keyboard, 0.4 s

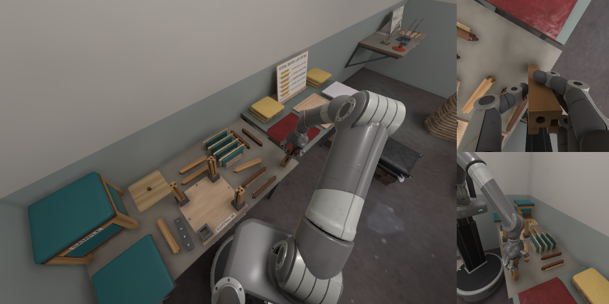R 382 804 572, 1 100 0, 90 0 -43, 28, tips 0 -19 173, 30 8 174, 0 32 179, -30 9 173. Base. Head 19 55. Camera 962, 0 81 58, 100 0 0

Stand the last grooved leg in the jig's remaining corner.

> a31 r47 s2 q8 x15 thumb 0 -4 2 index 0 3 1 middle 0 1 0 ring 0 3 1
